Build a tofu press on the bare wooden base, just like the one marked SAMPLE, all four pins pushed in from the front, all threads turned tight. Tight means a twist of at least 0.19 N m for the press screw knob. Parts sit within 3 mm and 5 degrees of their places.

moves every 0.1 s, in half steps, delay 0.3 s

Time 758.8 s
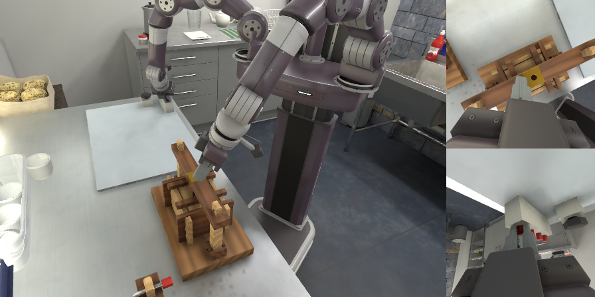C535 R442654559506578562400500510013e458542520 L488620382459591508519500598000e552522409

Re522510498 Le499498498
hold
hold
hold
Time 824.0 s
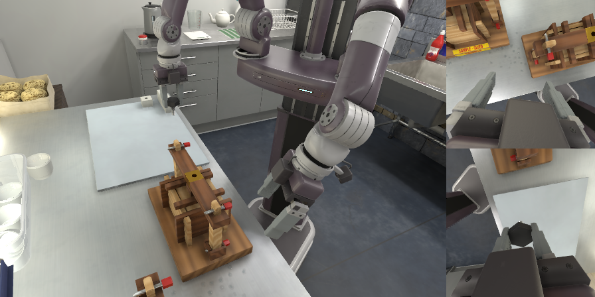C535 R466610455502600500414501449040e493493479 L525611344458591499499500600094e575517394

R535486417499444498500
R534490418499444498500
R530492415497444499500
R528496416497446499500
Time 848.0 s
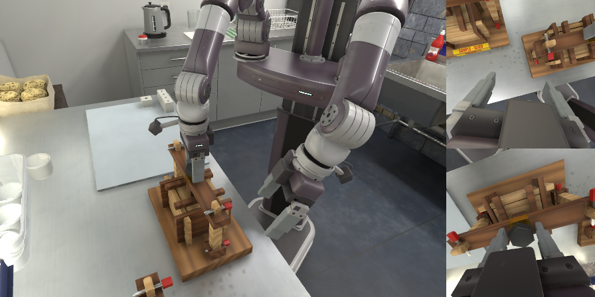C535 R487624390500600500540500408056e505524443 L525611344458591499499500600094e575518395

R499498503500500500490
R499498503498508501490
R499498503498550501490
R501498502500594500500
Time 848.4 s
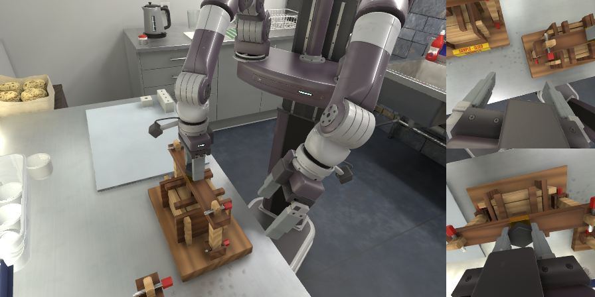C535 R487624390500600501542500409040e505524442 L525611344458591499499500600094e575518395

R501498502500612500500
R500498504500614500500
R500498504497616499500
R500498504497616499500
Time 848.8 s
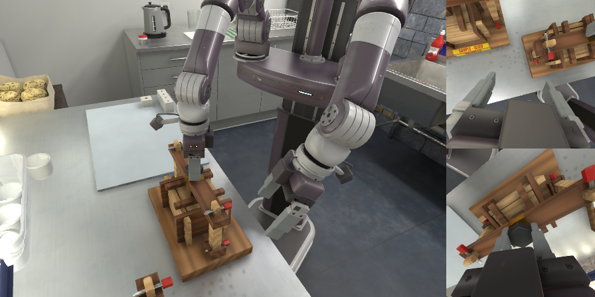C535 R487624390500600501486501401040e505524442 L525611344458591499499500600094e575518395

R501500502499618498500
R501500502499616498500
R499498503499616498500
R500498504499616498500
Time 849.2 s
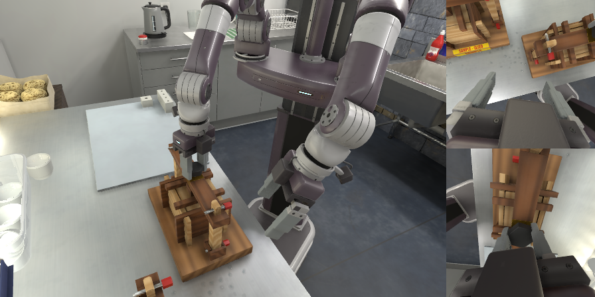C535 R487625390499600501415500448040e505524443 L525611344458591499499500600094e575518395

R500498504497618499500
R500498504497616499500
R502498503499616498500
R501498502499616498500
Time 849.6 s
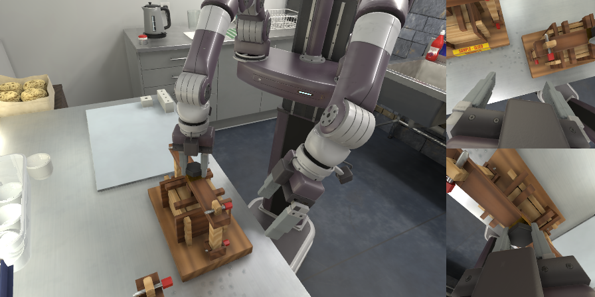C535 R487625390499600501405499531040e505524443 L525611344458591499499500600094e575518395

R501498502499618498500
R500498504499616498500
R502498503497616499500
R501498502498616501500
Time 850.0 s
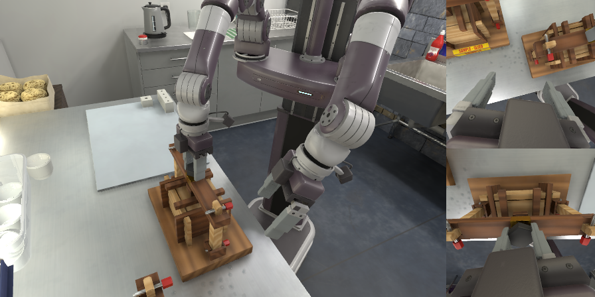C535 R487625390500600501463499593040e505524443 L525611344458591499499500600094e575518395

R501498502499616498500
R501498502499616498500
R501498502500616500500
R501498502500618500500
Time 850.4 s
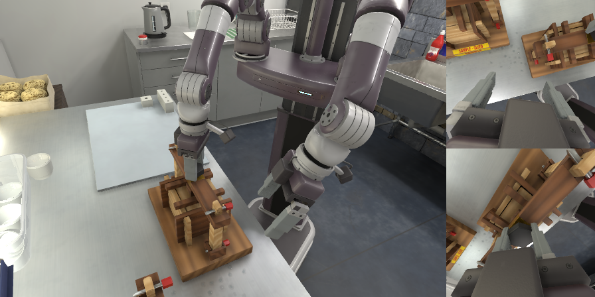C535 R487625391500600500548500588040e505524443 L525611344458591499499500600094e575518395

R499498503498616501500
R499498503498608501500
R501498502500568500500
R501498502
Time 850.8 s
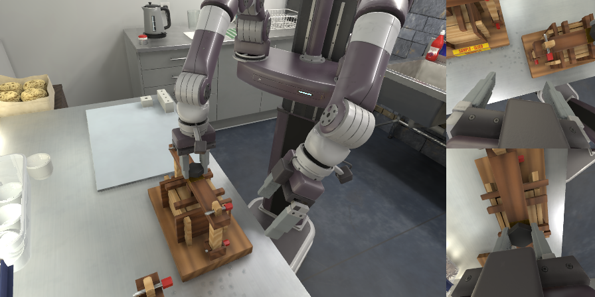C535 R487625390500600500598500520040e505524443 L525611344458591499499500600094e575518395

hold
hold
R499498503500500500516
hold
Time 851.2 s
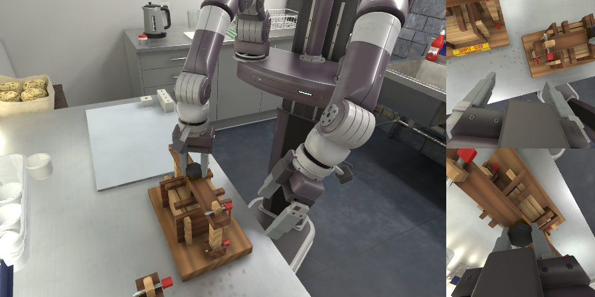C535 R487625390500600500599500490040e505525443 L525611344458591499499500600094e575518395

hold
hold
R502498503500474500500
R502498503501428502500
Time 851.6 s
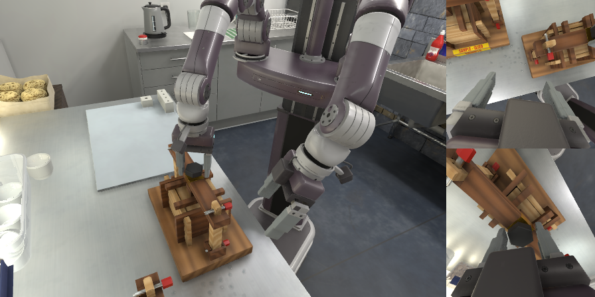C535 R486625390500600500599500490056e505525443 L525611344458591499499500600094e575518395

R501498502501396502500
R499498503500386500500
R499498503500384500500
R499498503500384500500
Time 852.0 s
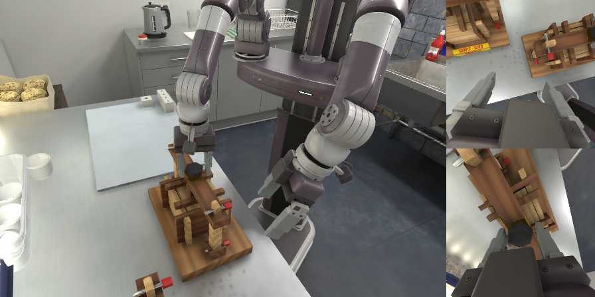C535 R487625390499600501594500535056e505525443 L525611344458591499499500600094e575518395

R499498503500384500500
R499498503501384502500
R502500503501384502500
R502500503502384499500
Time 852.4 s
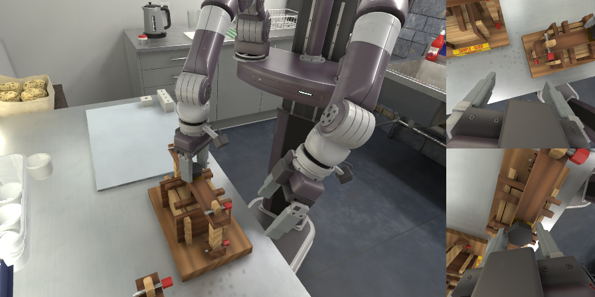C535 R487625390500600500533500594056e505524443 L525611344458591499499500600094e575518395

R499498503502384499500
R499498503500384500500
R499498503501384502500
R501498502501384502500
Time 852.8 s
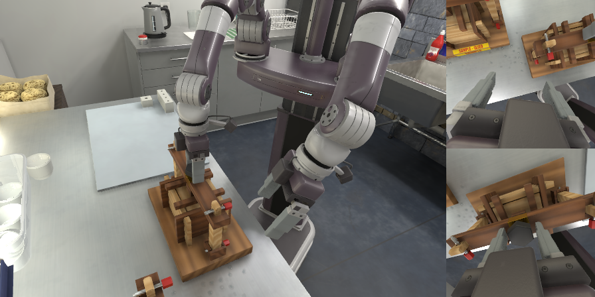C535 R487625390500600501449500586056e505525443 L525611344458591499499500600094e575518395

R501498502500384500500
R499498503500384500500
R499498503501384502500
R501498502501384502500
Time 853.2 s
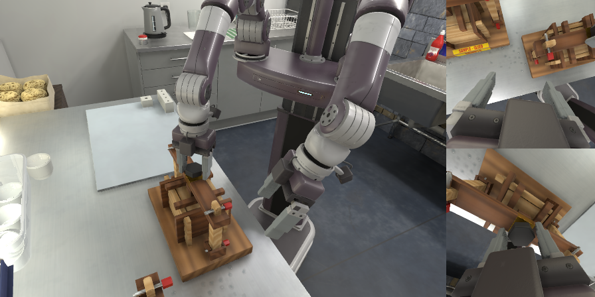C535 R487625390500600500401500517056e505525443 L525611344458591499499500600094e575518395

R502498503500384500500
R500498504500384500500
R499498503501386502500
R499498503501384502500
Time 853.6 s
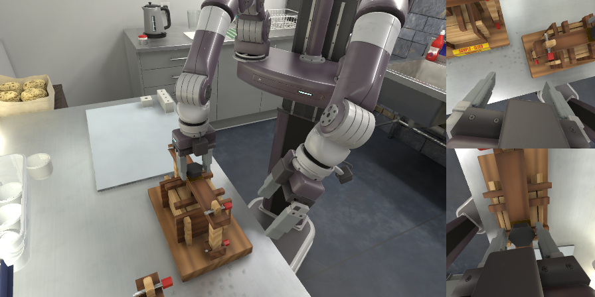C535 R487625390500600500424500435056e505525443 L525611344458591499499500600094e575518395

R501498502500384500500
R499498503500384500500
R499498503500410500500
R499498503500456500500
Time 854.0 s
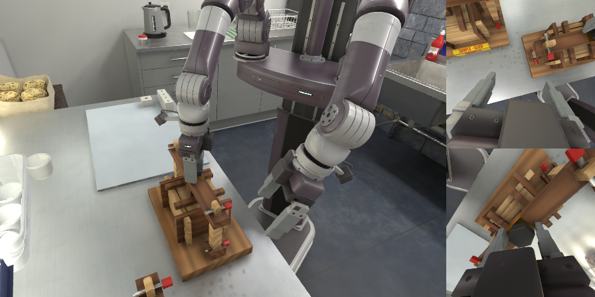C535 R487625390500600500501500400056e505525443 L525611344458591499499500600094e575518395

R501498502500490500460
R501498502500500500460
R502498503500500500460
R500498504500500500490
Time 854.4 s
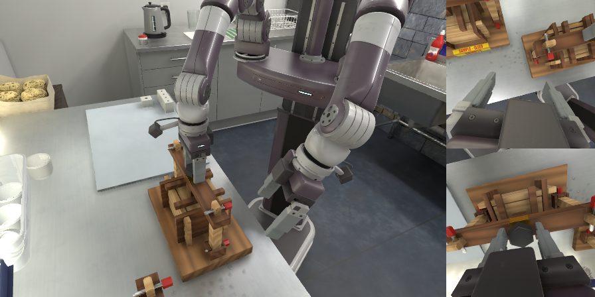C535 R487625390500600501541500409042e505525443 L525611344458591499499500600094e575518395

R499498503500526500490
R499498503498574501490
R501498502498606501500
R501498502499614498500
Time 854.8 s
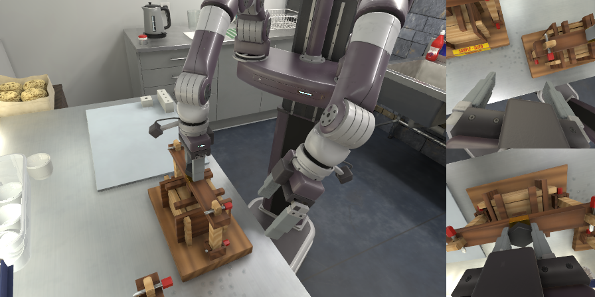C535 R487625390500600501534501406040e505525443 L525611344458591499499500600094e575518395

R499498503499616498500
R499498503499616498500
R500498504497616499500
R502498503497616499500
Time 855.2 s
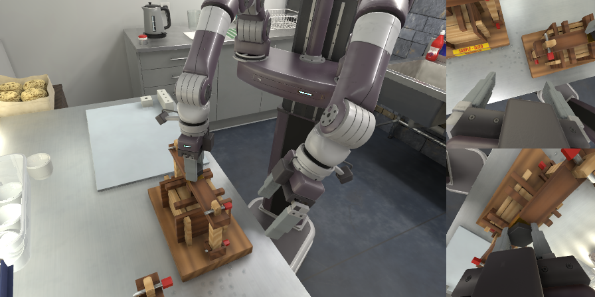C535 R487625390500600501454500411040e505525443 L525611344458591499499500600094e575518395

R502498503499616498500
R499498503499616498500
R499498503497618499500
R501498502497616499500
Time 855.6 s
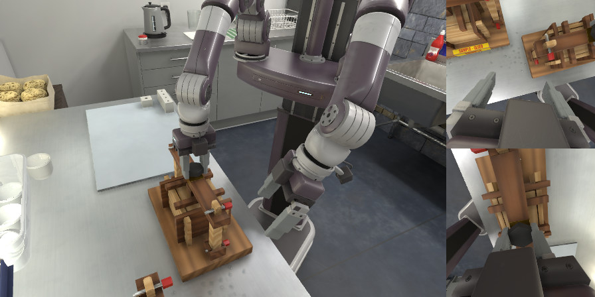C535 R487625390499600501402500478040e505525443 L525611344458591499499500600094e575518395

R502498503499616498500
R500498504499616498500
R499498503497616499500
R501498502497616499500
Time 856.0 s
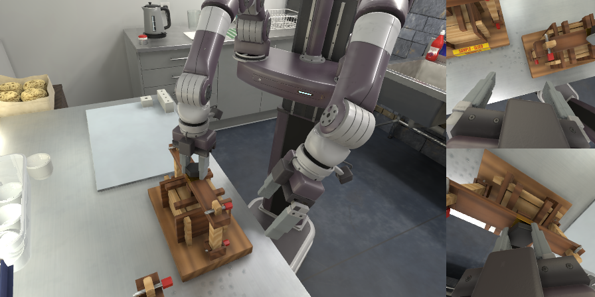C535 R487625390500600501421499561040e505525443 L525611344458591499499500600094e575518395

R501498502499616498500
R501498502499616498500
R499498503500616500500
R502498503498616501500
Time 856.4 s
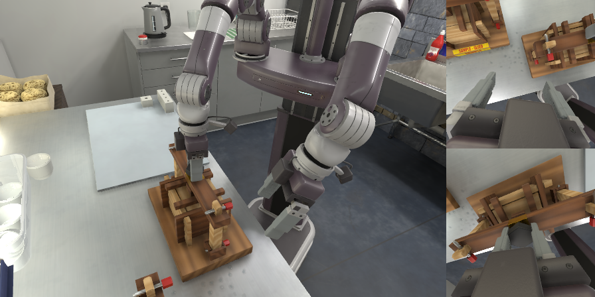C535 R487625390500600500496500600040e505525443 L525611344458591499499500600094e575518395

R502498503498616501500
R501498502500616500500
R499498503499616498500
R499498503500616500500
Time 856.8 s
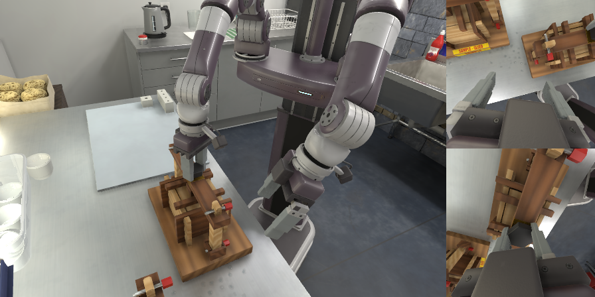C535 R487625391500600500574500567040e505525443 L525611344458591499499500600094e575518395

R501498502500590500500
R501498502500544500500
R500498504500512500500
hold
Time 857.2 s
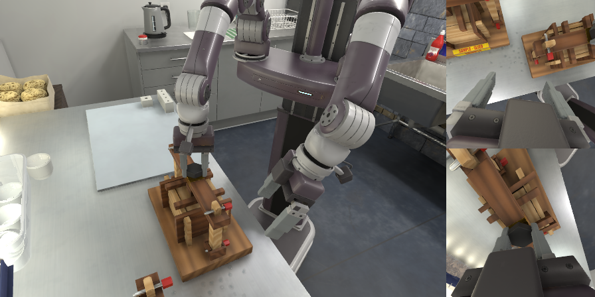C535 R487625390500600500600500494040e505525443 L525611344458591499499500600094e575518395

R501498502
hold
R501498502500500500516
hold
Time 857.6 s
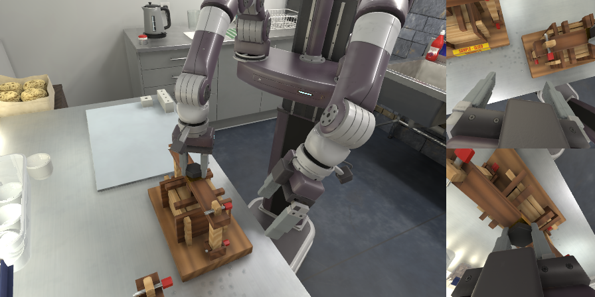C535 R487625390500600500599500488040e505525443 L525611344458591499499500600094e575518395

hold
hold
R500498504500474500500
R500498504501428502500
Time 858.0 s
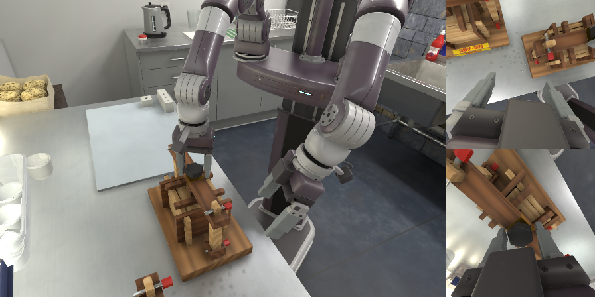C535 R487625390500600500599500488056e505525443 L525611344458591499499500600094e575518395

R499498503501394502500
R499498503500384500500
R499498503500384500500
R499498503500384500500
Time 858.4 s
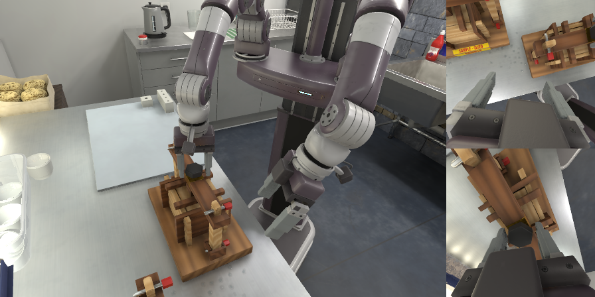C535 R487625390499600501594500534056e505525443 L525611344458591499499500600094e575518395

R501498502500384500500
R501498502501384502500
R502498503501384502500
R500498504500384500500
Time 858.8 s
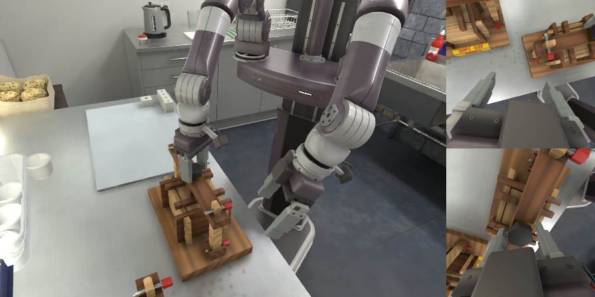C535 R487625390500600500534500594056e505525443 L525611344458591499499500600094e575518395

R499498503502384499500
R499498503501384502500
R501498502501384502500
R501498502500384500500
